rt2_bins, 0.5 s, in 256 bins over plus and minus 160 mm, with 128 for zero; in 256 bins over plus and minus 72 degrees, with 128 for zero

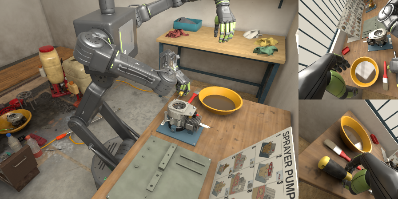R 357 127 845, -2 -10 -99, 95 -30 2, 19, tips 15 30 124, 23 63 125, 6 65 125, -10 43 56, -22 42 51. L 506 200 1154, -1 0 -100, -37 93 0, 58, tips 15 -10 125, 21 -84 126, 4 -84 126, -13 -84 121, -27 -86 109. Base. Camera 446 -794 1476, -24 77 -60, 96 28 -2

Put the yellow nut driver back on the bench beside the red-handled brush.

0 128 128 125 128 128 128 244 128 128 128 128 128 128 128 128 128 128 128 128 128 128 128 128 128 128 128 128 128 99 128 128 128 128 128 128 128 128 128 128 128 128 128 128 128 128 128 128
